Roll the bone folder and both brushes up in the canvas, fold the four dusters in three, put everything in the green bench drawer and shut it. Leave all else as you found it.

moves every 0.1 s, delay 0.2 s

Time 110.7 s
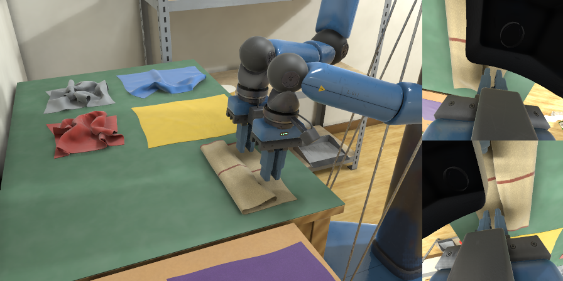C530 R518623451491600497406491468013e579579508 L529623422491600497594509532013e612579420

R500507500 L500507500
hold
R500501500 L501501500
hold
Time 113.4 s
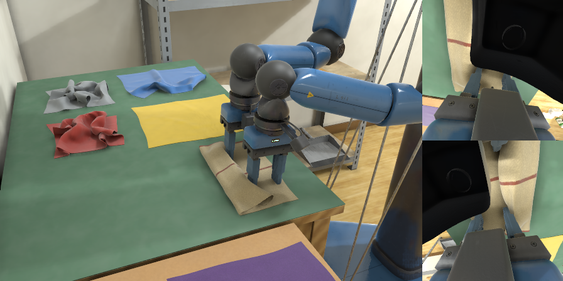C530 R515627450496600498405495468048e575578505 L526627421496600498595505532048e607578420

L499501499500500500500
R499501500
hold
hold
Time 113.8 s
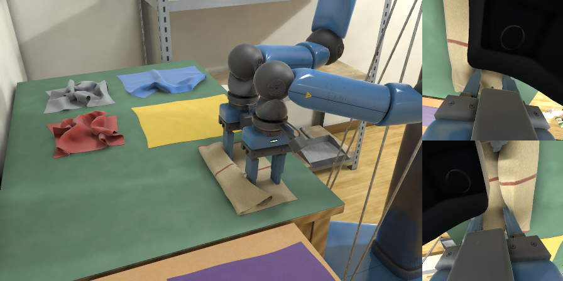C530 R514627449496600498405496468048e574578505 L525627421496600498595504532048e606578420

R500495500 L500496499500500500500
R501490500501500500504 L500491499500500500504
R500487500 L499487500
R499486499500499499512 L499486500501500500512
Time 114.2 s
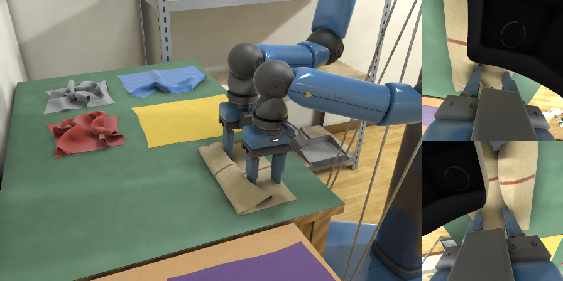C530 R514625449496600499405496468048e574578505 L525625421497600499595504532048e606578420

R496485498 L496485499501500499500
R493486497501500499517 L492486497500500498521
R489492496 L488492495
R486498495500500499508 L485497494501500499508
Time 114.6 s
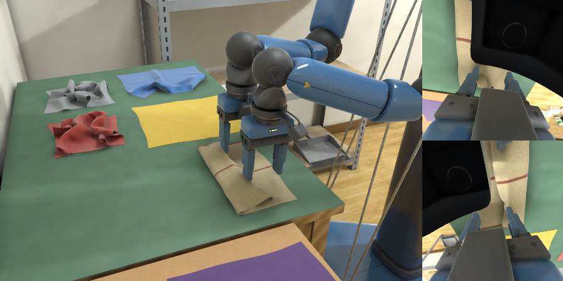C530 R513619449497600499405497468066e572577503 L524619420497600499595503532066e604578420

R483500494500500499500 L482500493
R482500493501500499507 L481500492500500499506
R485501494500500499500 L484501494
R489503496500500499500 L488503496
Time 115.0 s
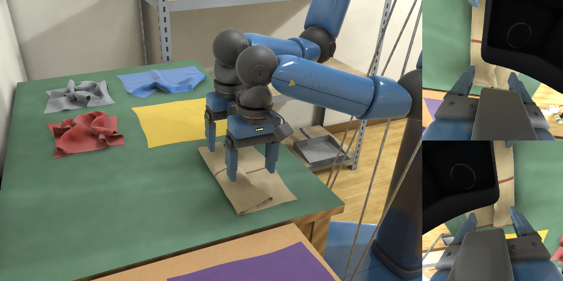C530 R507618447499600500405499468082e567575499 L517618418499600500595501532082e597575419

R494508498 L493508498
R497512499 L497512499
R499513500 L500513499
R500511500 L500512499
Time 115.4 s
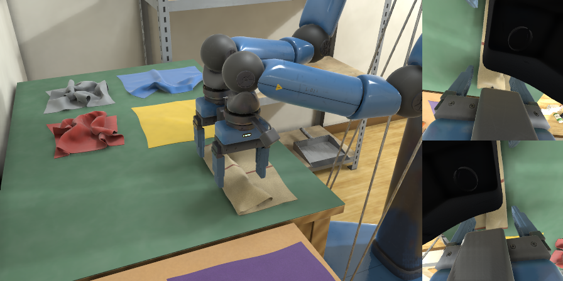C530 R503620445500600501405501468083e563573496 L512620416500600500595500532083e591573418

R500510500 L500511500
R500509500 L500509500
R501505500
L500501500
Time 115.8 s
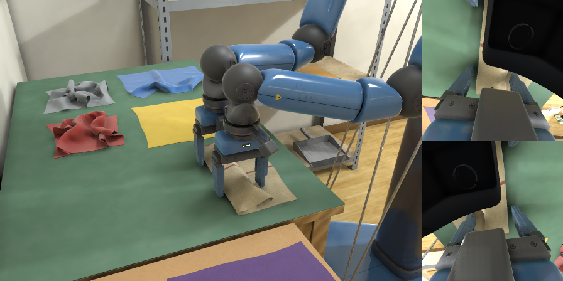C530 R502626445500600501405500468083e563573496 L512626416500600500595500532083e592573418

R500500500
hold
R500500500500500500495 L500499500500500500495
R499499500 L499499500
R499499500500500500495 L498499500500500500495
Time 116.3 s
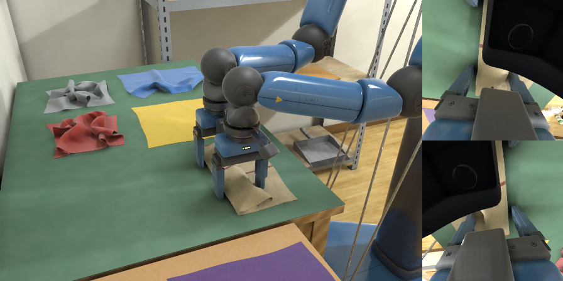C530 R502627445500600500405500468083e563573496 L512627416500600500595501532083e592573418

R498499499
R498500499500501500495 L499499500500500500495
L499499500
R499499500499500500495 L499499500500500499495
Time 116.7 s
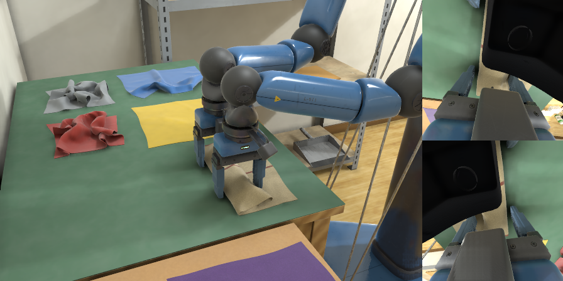C530 R502626445500600500405500468074e562573496 L511627416500600500595500532078e591573418

R498499499
R499500499500500500495 L499500500500500500495
hold
R500499500500500501495 L499499499501500500495
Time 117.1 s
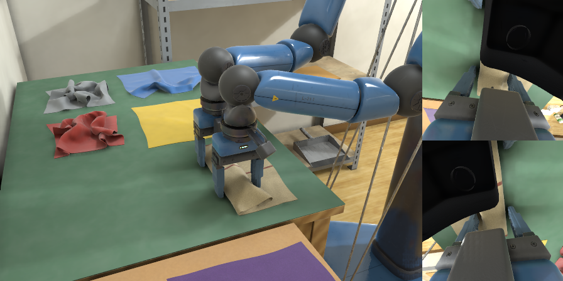C530 R501626444500600500405500468064e562573496 L511626416500600500595500532073e590573418

hold
R500500500500500500495 L500500500500500500500
L500500501499500500495
R499499500500500500495
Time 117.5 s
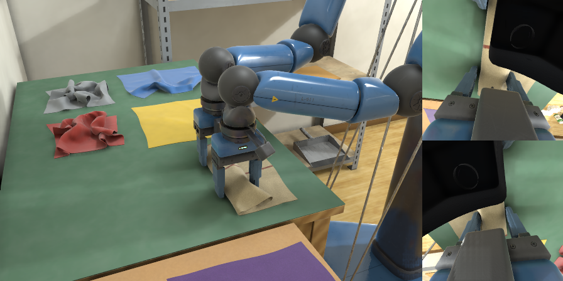C530 R501626444500600500405499468054e562573496 L511626415500600501595499532068e590573418

R500499500 L500499500500500500495
R500500500500500500495
L500500500500500500495
R501500500500500500495 L500500500
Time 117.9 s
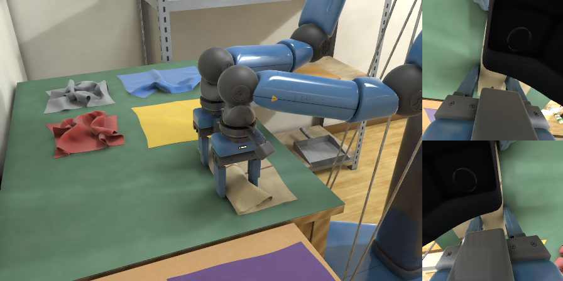C530 R501626444500600500405500468048e562572496 L510626416501600500595500532063e590573418

L500500500500500500495
hold
L500500500500500500495
hold
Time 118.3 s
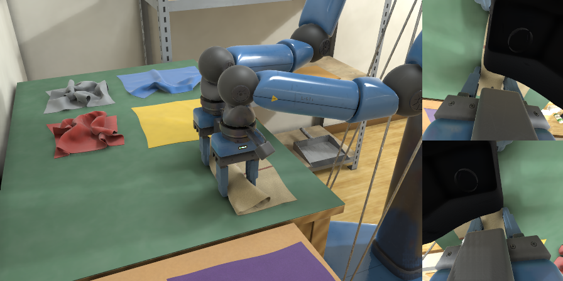C530 R501626444499600500405499469045e562572496 L511626416501600500595500532053e590572418

L500499500500500500495
R500501501
L500500500500500500495
hold
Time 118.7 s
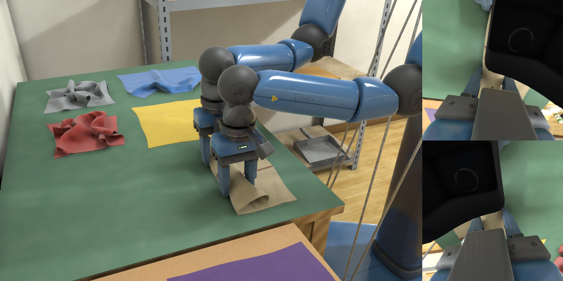C530 R501626444499600500405499468044e562573496 L511626416500600500595500532047e590572418

R500502500501500499504 L500500500500500500495
hold
R500502500500500500500 L500501500500500500504
R500501500500500500504
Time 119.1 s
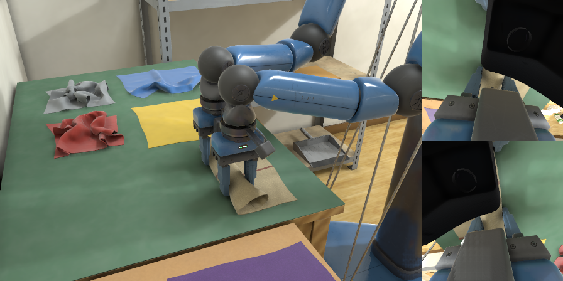C530 R501626444500600500405500469043e562572496 L510626416500600500595500532046e590572418

L501502500500500500504
L500500500500500500504
hold
hold
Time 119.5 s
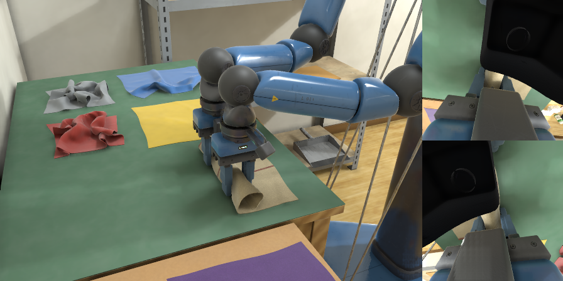C530 R501626444500600500405500469034e562572496 L510626416500600500595500532034e590573418

L501500500
hold
L500500500
R500500500500500500495 L500499500500500500495
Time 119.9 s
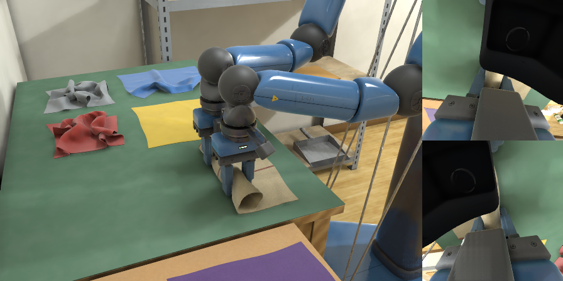C530 R501626444500600500405500469034e562572496 L511626416500600500595500532034e590573418

L499499500
R500500500500500500495 L499500500500500500495
R499500500 L499500499
R499500500500500500504 L499500499
R499500500500500500504 L499500499
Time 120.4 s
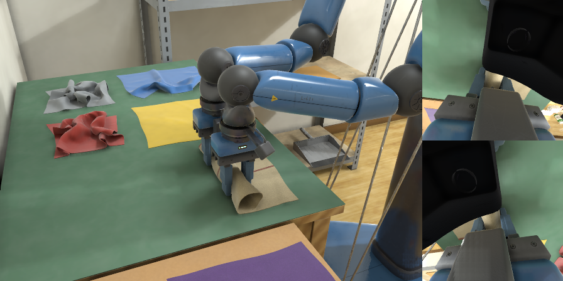C530 R501626444500600500405500469030e562572496 L510626415500600500595500532034e590572418

R499500500500500500504
R500499500500500500508 L500500500500500500495
L500500500
R500500500 L500500500500500500495
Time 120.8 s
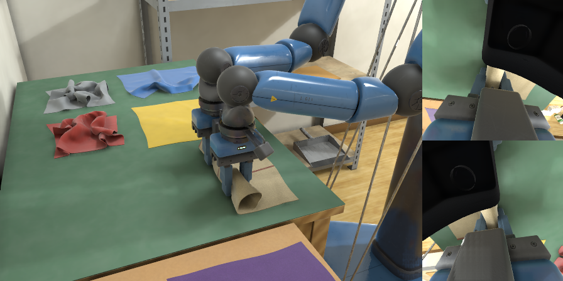C530 R500626444500600500405500468025e561572495 L510626415500600500595500532030e590572418

R500500500500500500504
L500500500500500500504
hold
hold
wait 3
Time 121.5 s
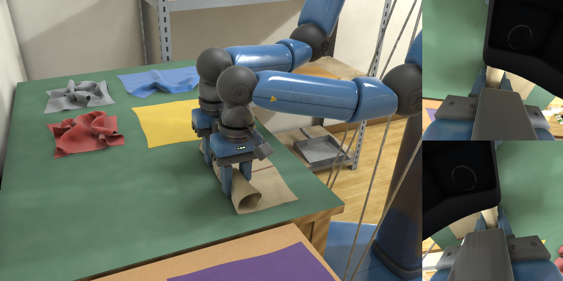C530 R500626444500600500405500469024e561572495 L510626415500600500595500532029e589572418

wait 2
R500498500498500505500 L501499500498500505500
R500497500496499511500 L501497500496500511500
R501496500495499514500 L501496500495500513500
R501495500495500513500 L501495500495500513500
R501496500495500513500 L501496500496500513500
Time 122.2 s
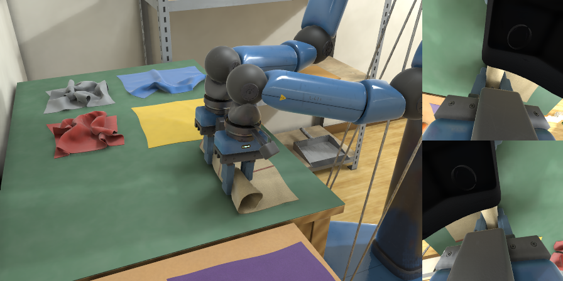C530 R500626444490599496406489468024e565574498 L510626415490599496594511532029e594574418

R500497500495500513500 L500498500496500513500
R500497500495500513500 L500498500495500513500
R500497500495500513500 L500497500495500513500
R501497500495500513500 L501497500495500513500
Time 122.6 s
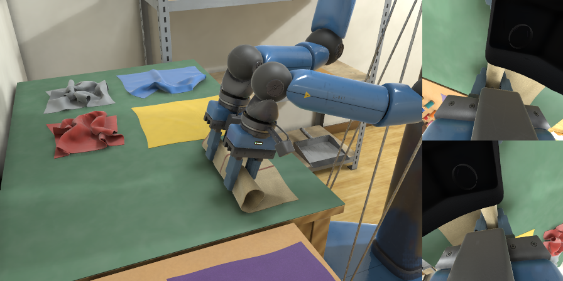C530 R500624444470595490410468470024e574578504 L510624415470595490590531530029e605578419

R501497500495500513500 L501497500495500514500
R501497501495500513500 L501497501496500514500
R501497501496500513500 L501498501496500513500
R502498500496500513500 L501498500495500513500
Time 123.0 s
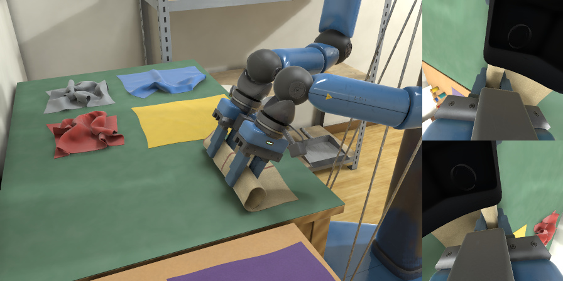C530 R500623444452586483418449473024e582580511 L510623415452586484582551527029e616580420

R501498500495500513500 L501498500495500513500
R501498501495500513500 L501497500495500513500
R502497501495500513500 L501497500495500513500
R502497501496500513500 L502498500495500513500
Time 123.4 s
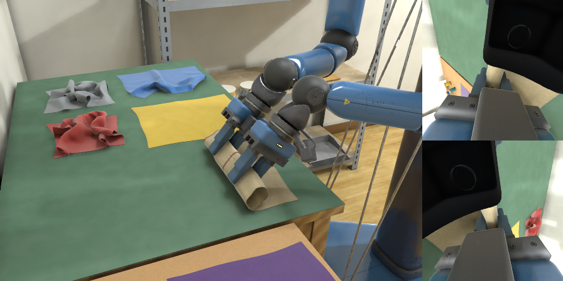C530 R501622444436574478430433477024e589581518 L511622415436574479570568523029e627581419

R502498501496499513500 L502499500496499513500
R502499501495499513500 L502499500496499513500
R501498501495500513500 L501498500495500513500
R502498501496500513500 L502498500495500513500
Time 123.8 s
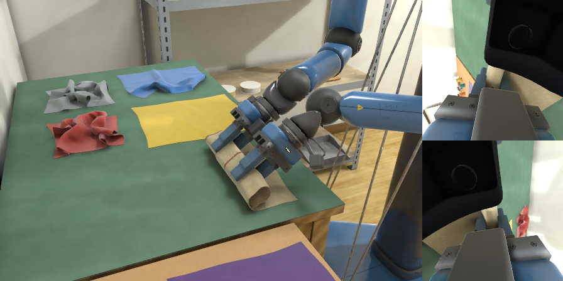C530 R501621444425560475443420481024e593581524 L511621416424560475557580519029e634581418

R502499501496500512500 L502498500496500512500
R502500501497500508500 L501500500497500507500
hold
hold
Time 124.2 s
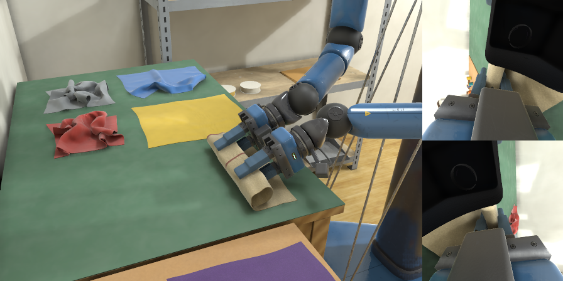C530 R502621445414542471460409487024e595580527 L512621416414542471540591513029e639580417

hold
R500497500500500500510 L500499500
R500495500500500500516
R500495500
R501494501501499500539 L500500500500500500500
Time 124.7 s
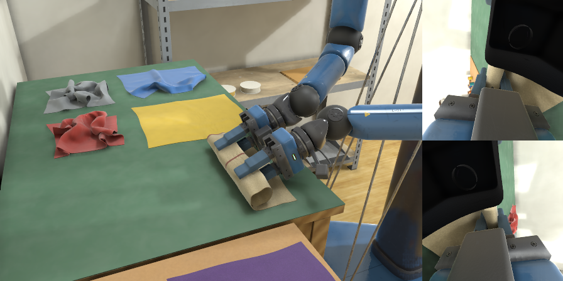C530 R502621445413541471461409488024e595580528 L512621416413541471539591513029e639580417

R509491504502499497500 L500500500500500500504
R516488507502500493532
R515491506503501490500
R509497504504500489506
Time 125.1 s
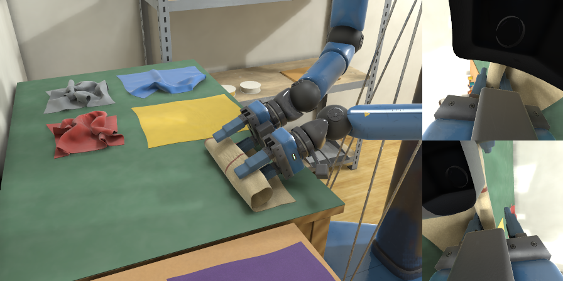C530 R503618445414542471461409486051e596580529 L512621416414541471539591513028e639580417

R502501501505500487500
R498503499505500486500
R497503498505500485500
R497504499506500485505
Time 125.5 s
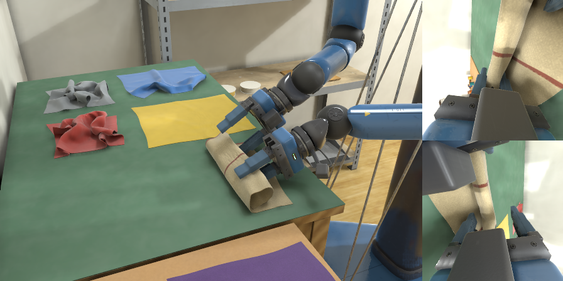C530 R508616448421556473447417482079e597580530 L512620416414541471539591513028e639580417

R497503499506500485500
R497503499505500485500
R497504499505500485500
R497504499505500485500
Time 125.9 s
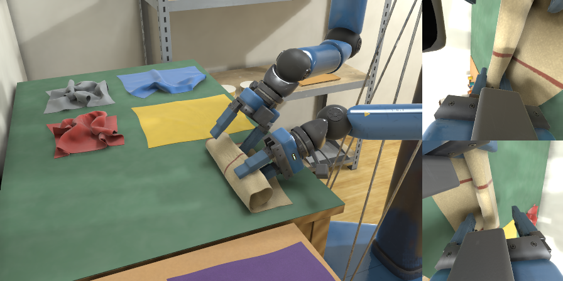C530 R507617447438576479428435475084e592581522 L512620416414541471539591513028e639580417

R498503499505501485500
R498504500506501485500
R498505500506500486500
R499506499505500486500
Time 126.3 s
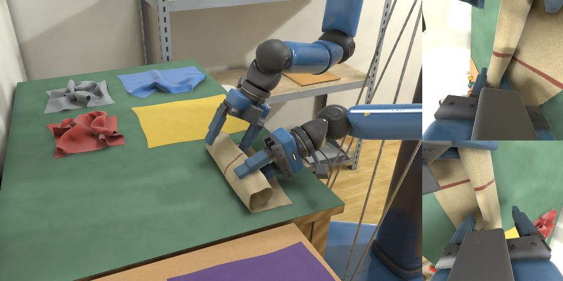C530 R505619446457589485416455472084e584580513 L512621416414541471539591513028e639580417

R499506499505500485500
R498506500505500485500
R498507500505500485500
R499506499505500486495
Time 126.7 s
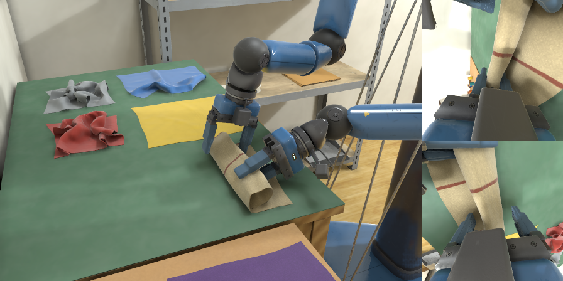C530 R505622446478597493408477469084e575578505 L512620416414541471539591513028e639580417

R499503500504500490500
R501500501503500493495
R502499501502500495500
R502500500501500495495
